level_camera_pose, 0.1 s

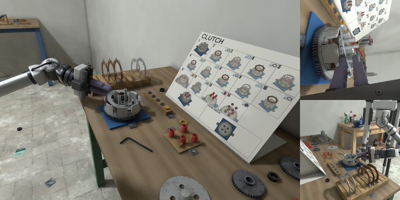R -138 310 577, 94 21 -28, 20 -98 -5, 12. Base. Camera 392, 3 51 86, 100 -5 0
R466577394594521472520402495012 B500500500

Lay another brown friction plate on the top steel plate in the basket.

R462575397593525474525403497012
